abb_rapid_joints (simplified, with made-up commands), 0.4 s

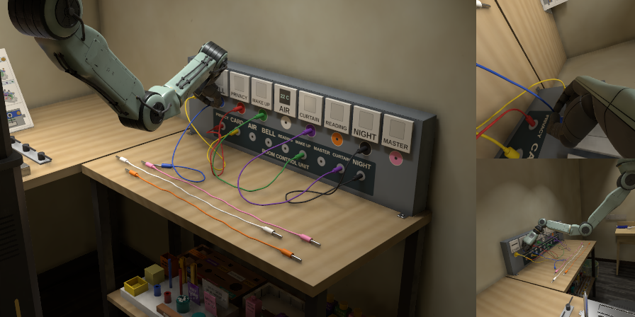R joints -18 37 70 30 -69 -87, 764 321 944, 54 3 -84, -5 100 0, 0, tips 25 45 129, 25 65 131, 8 53 81, -14 50 72. Torso joints 666. Camera -502 -1262 1620, 60 70 -39, 75 -66 0
MoveAbsJ [-18.3,37.4,69.8,30.0,-69.4,-87.0], v10, fine, tool0;
g_MoveTo 0.0;
Set_thumb [24.5,45.3,128.6];
Set_index [25.0,65.2,130.7];
Set_middle [8.4,53.1,81.1];
Set_ring [-13.5,49.7,72.5];
Set_torso [665.9];

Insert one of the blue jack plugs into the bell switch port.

MoveAbsJ [-18.0,38.5,67.9,30.3,-68.2,-88.2], v20, fine, tool0;
g_MoveTo 0.3;
Set_thumb [23.7,56.9,123.1];
Set_index [27.3,54.7,125.3];
Set_middle [8.4,53.1,80.1];
Set_ring [-13.5,50.2,71.4];
